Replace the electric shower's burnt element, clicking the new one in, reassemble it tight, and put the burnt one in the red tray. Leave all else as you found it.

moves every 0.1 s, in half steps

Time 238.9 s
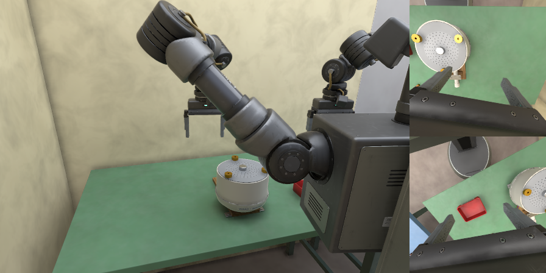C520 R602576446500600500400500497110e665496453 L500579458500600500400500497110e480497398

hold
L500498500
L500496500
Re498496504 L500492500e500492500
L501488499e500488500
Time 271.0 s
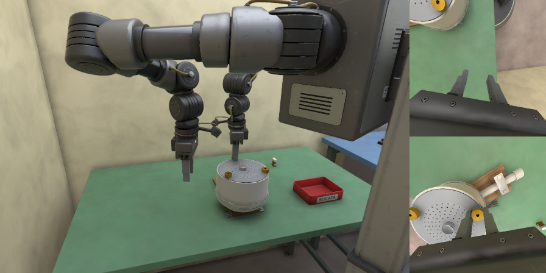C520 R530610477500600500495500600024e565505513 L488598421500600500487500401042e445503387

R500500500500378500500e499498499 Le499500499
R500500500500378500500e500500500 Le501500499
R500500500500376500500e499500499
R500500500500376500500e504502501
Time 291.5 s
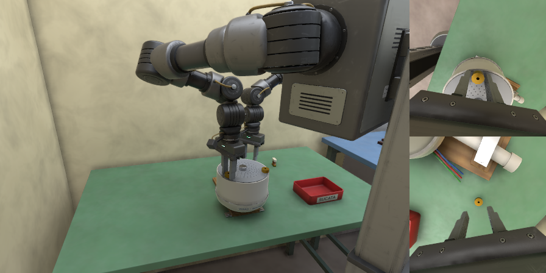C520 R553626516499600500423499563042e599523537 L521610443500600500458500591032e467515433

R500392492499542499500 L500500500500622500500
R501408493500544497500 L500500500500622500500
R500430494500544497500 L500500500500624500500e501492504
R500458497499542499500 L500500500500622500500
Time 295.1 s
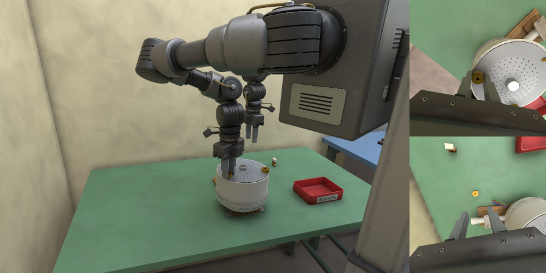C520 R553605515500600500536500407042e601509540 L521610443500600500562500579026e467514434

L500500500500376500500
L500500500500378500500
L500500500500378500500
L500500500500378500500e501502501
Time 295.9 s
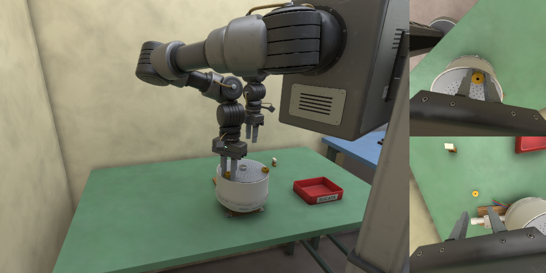C520 R553605515500600500536500407042e601509540 L521610443500600500415500553026e467516433

L500500500500386500500
L501500499500424500500
L501500499500466500500
hold
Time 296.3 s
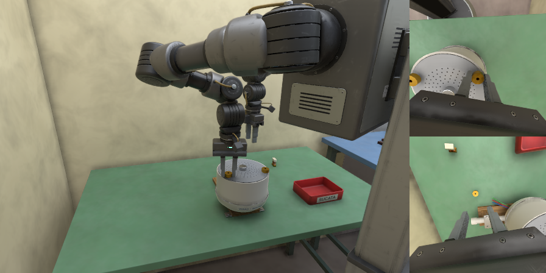C520 R553605515500600500536500407042e601509540 L521610443500600500400500502026e467516433

hold
hold
hold
L501500499500546500510
L501500499500594500507
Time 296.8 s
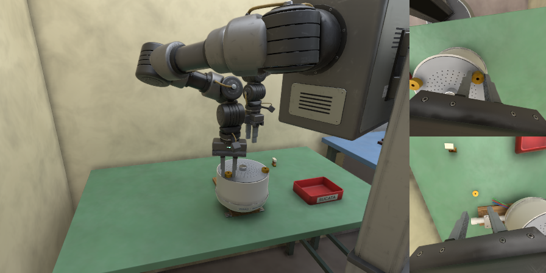C520 R553605515500600500536500407042e601509540 L521610443500600500402500520031e467516433

L501500499500620500500e501492504
L500498500500622500500
L499498501500622500500
L500500503500622500500
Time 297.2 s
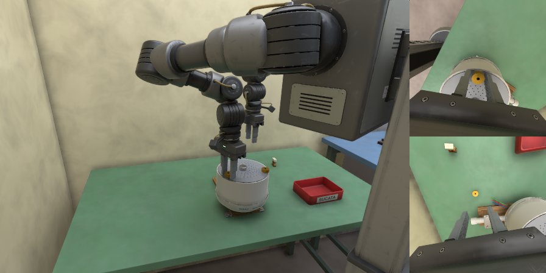C520 R553605515500600500536500407042e601509540 L521610443500600500448500586033e467515433

L500500500500622500500e499494501
L500500500500624500500
L500498500500624500500
L500500500500622500500e504494504
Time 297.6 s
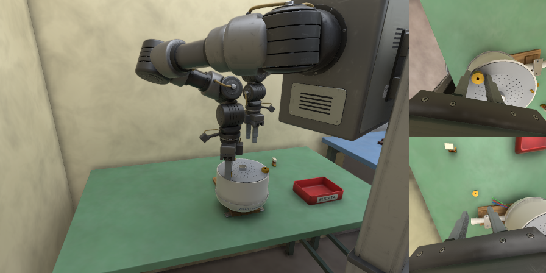C520 R553605515500600500536500407042e601509540 L521610443500600500529500596033e467514434

L500500500500622500500
L500500500500622500500
L501500499500622500500
L501500499500622500500e501494504
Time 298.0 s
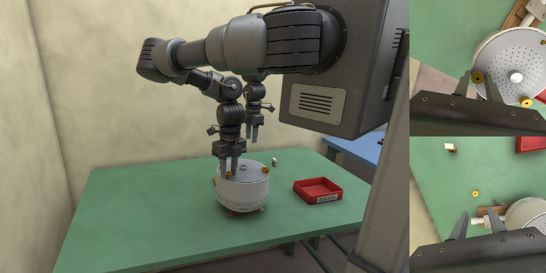C520 R553605515500600500536500407042e601509540 L521610443500600500591500542033e467513434

L501500499500622500500
L500500500500622500500
L500500500500622500500e501492504
L500500500500622500500
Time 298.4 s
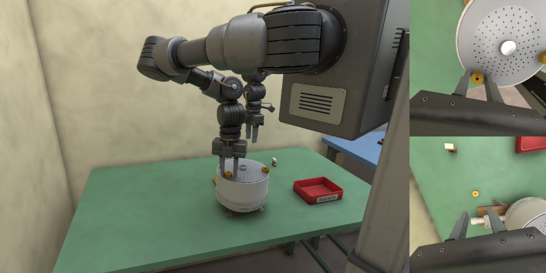C520 R553605515500600500536500407042e601509540 L521610443500600500592500462033e468512435

L500500500500622500500
L500500500500622500500
L500498500499624499500e500490503
L500498500499622499500
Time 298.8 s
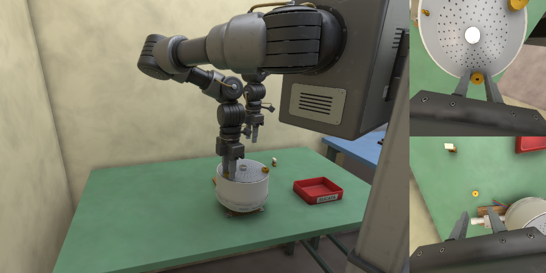C520 R553605515500600500536500407042e601509540 L521610443500600500533500406033e468511436

L500500500500622500500
L500502500500622500500
L499500499500622500500e503494503
L500500500500606500467
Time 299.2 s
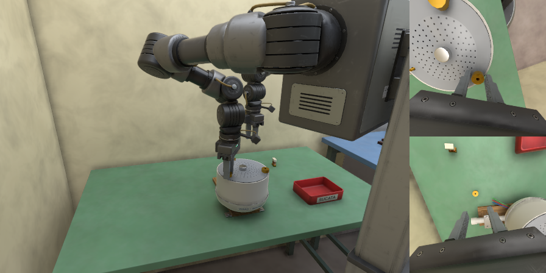C520 R553605515500600500536500407042e601509540 L521610443500600500453500412033e469510436

L500500500500530500500
L500498500500444500500
L500498500500390500500e499500499
L500498500500378500500
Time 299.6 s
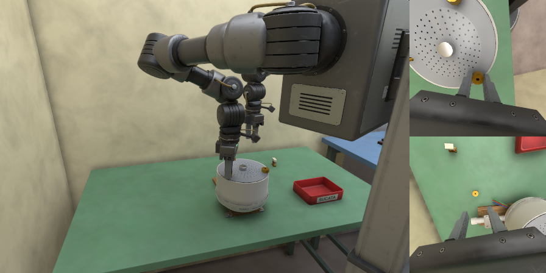C520 R553605515500600500536500407042e601509540 L521610443500600500487500401024e469510436

L500498500500378500500
L500498500500378500500
L500498500500376500500e497500497
L500498500500376500500
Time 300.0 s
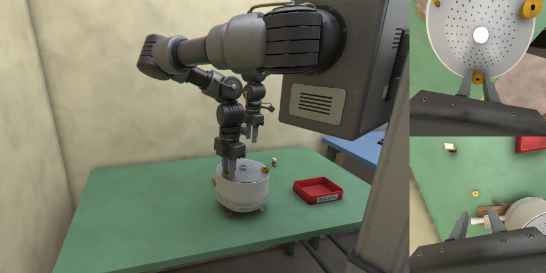C520 R553605515500600500536500407042e601509540 L521610443500600499565500424024e468511436

L501498499500378500500
L501498499500378500500
L501498499500378500500e497502497
L501498499500378500500
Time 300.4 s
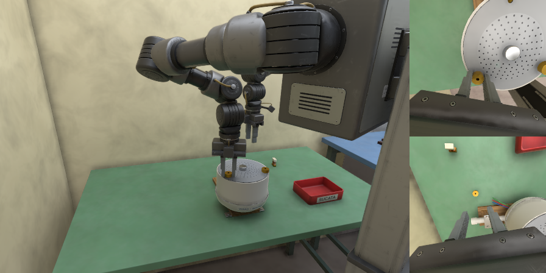C520 R553605515500600500536500407042e601509540 L521610443500600500600500496024e468512435

L501498499500376500500
R501500499 L501498499500376500500
L501498499500376500500e499502499
L501498499500378500500
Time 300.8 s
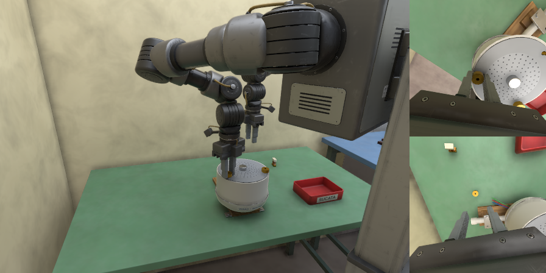C520 R553605515500600500536500407042e601509540 L521610443500600500569500572024e467514434

L501498499500378500500
L501498499500378500500
L501498499500378500500e500500500
L501498499500378500500
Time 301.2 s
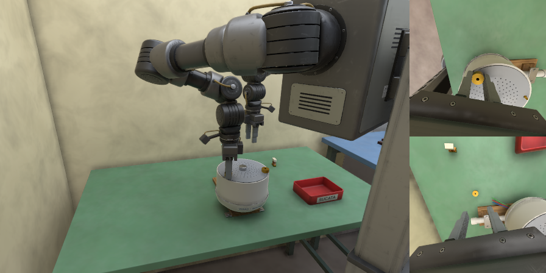C520 R553605515500600500536500407042e601509540 L521610443500600500493500600024e467514433

L501498499500378500500
L503498500500378500500
L503498500500378500500e503502503
L501498501500378500500
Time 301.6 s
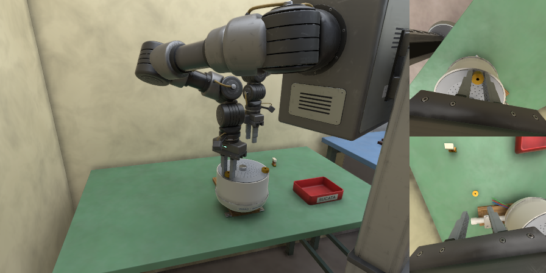C520 R553605515500600500536500407042e601509540 L521610443500600500421500562024e467515433

L501498501500378500500
L500498500500386500500e499500499
L500498500500424500500
hold
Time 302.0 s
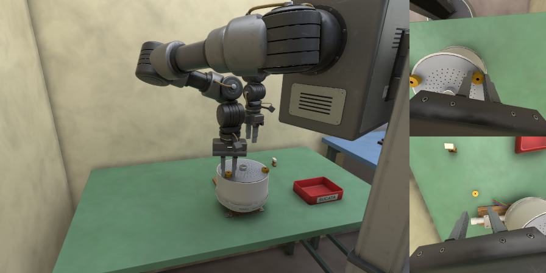C520 R553605515500600500536500407042e601509540 L521610443500600500400500503024e467516433

L500498500500492500500
hold
hold
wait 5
L501496501500548500510
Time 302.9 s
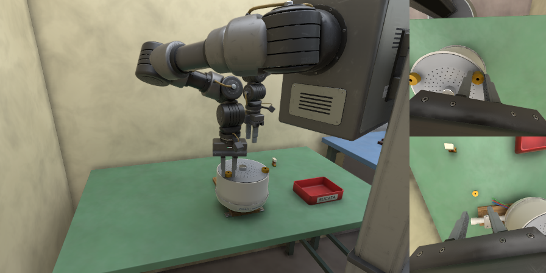C520 R553605515500600500536500407042e601509540 L521610443500600500400500501024e467516433

L501496501500594500509
L501496501500620500500
L501496501500622500500e500490503
L501500499500622500500
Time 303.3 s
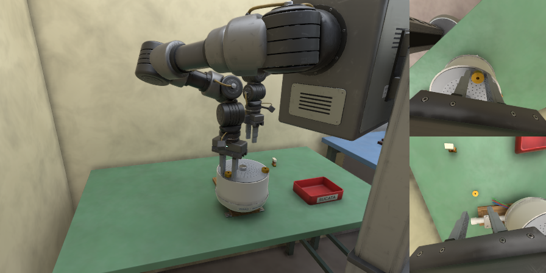C520 R553605515500600500536500407042e601509540 L521609443500600500425500566033e467515433

L501500499500622500500
L499500499500622500500e503494503
L499500499500622500500
L500500500500622500500
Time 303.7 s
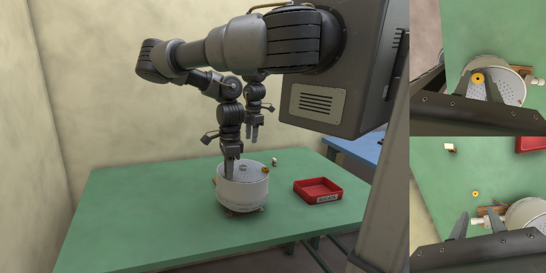C520 R553605515500600500536500407042e601509540 L521609443500600500498500600033e467514434

L503500500500622500500
L500500500500622500500e500492503
L500500500500624500500
L500500500500622500500
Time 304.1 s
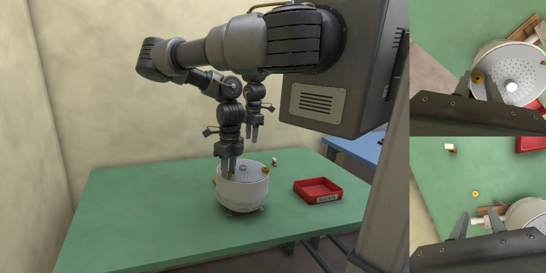C520 R553605515500600500536500407042e601509540 L521609443500600500573500569033e467513434

L500500500500624500500
L500500500500622500500e501494504
L500500500500620500500
L501500499500622500500
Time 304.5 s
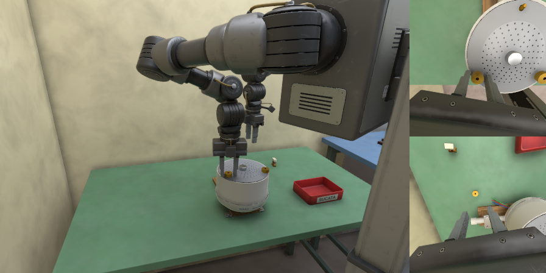C520 R553605515500600500536500407042e601509540 L521610443500600499600500492033e468512435

L500498500500624500500e500494503
L499498499500624500500
L499500499500622500500e500492503
L500500500500622500500
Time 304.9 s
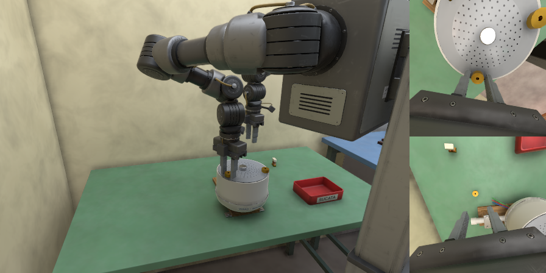C520 R553605515500600500536500407042e601509540 L521609443500600500561500420033e468511436

L500500500500622500500
L500500500499622499500e503492503
L501500499499622499500
L500500500500622500500
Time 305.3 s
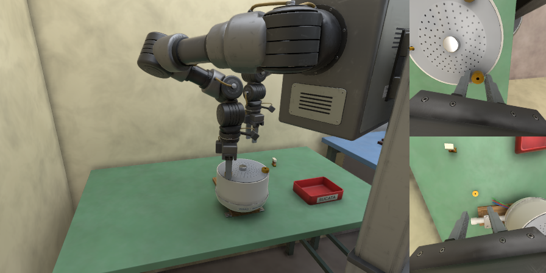C520 R553605515500600500536500407042e601509540 L521609443500600499482499402033e469510436

L500500500500608500467
L500500500500530500500
L500498500500444500500e501496501
L500500500500392500500
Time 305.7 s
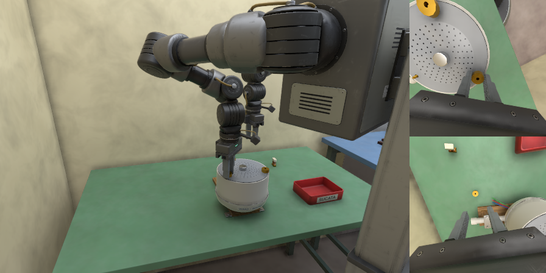C520 R553605515500600500536500407042e601509540 L521609443500600500457500410026e469510436

L500500500500378500500
L500500500500376500500
L500500500500376500500
L500500500500378500500e497502497
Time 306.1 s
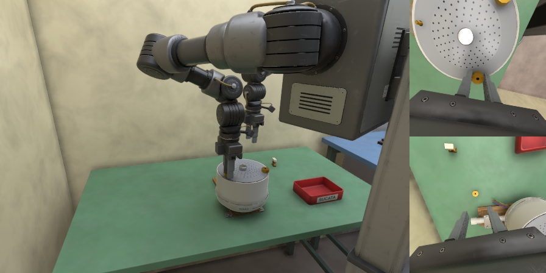C520 R553605515500600500536500407042e601509540 L521609443500600499538499407025e468511435

L501500499500378500500
L501498499500378500500
L501498499500378500500
L501500499500378500500e499502499
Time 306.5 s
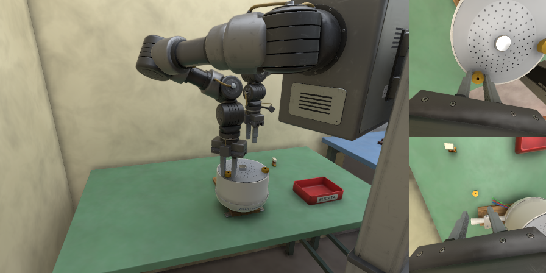C520 R553605515500600500536500407042e601509540 L521609443500600500594500466025e467512435

L501500499500376500500
L501500499500378500500
L501500499500378500500
L501498499500376500500e500502500
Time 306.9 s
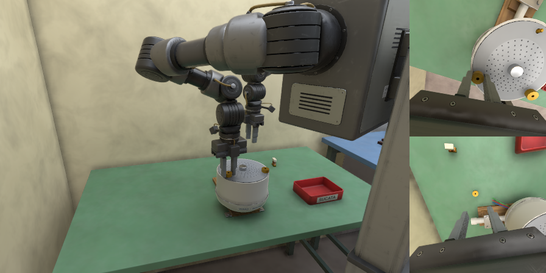C520 R553605515500600500536500407042e601509540 L521609443500600500588500547025e467513434

L501498499500376500500
L501500499500378500500
L501500499500380500500
L501500499500378500500e501500501
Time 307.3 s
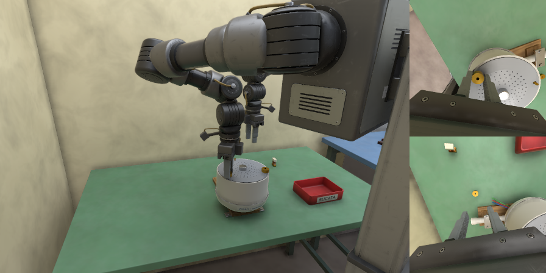C520 R553605515500600500536500407042e601509540 L521609443500600501525499597025e467514433

L500500500500376500500
L500500500500378500500
L500498500500378500500
L500498500500378500500
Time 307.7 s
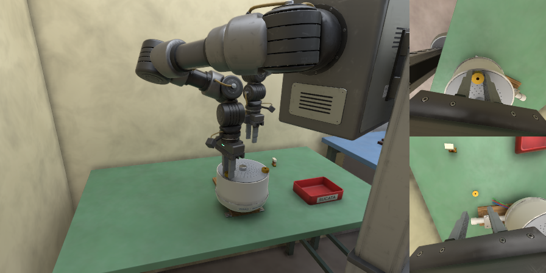C520 R553605515500600500536500407042e601509540 L521609443500600501444499583025e467515433

L500498500499378499500e500498500
L500498500500376500500
L500500500500386500500
L500500500500424500500
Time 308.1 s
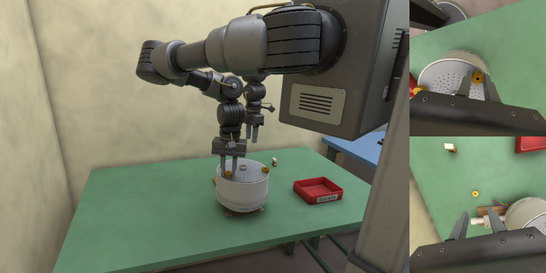C520 R553605515500600500536500407042e601509540 L521609443499600500401499516025e467515433

L500500500500466500500
hold
hold
hold
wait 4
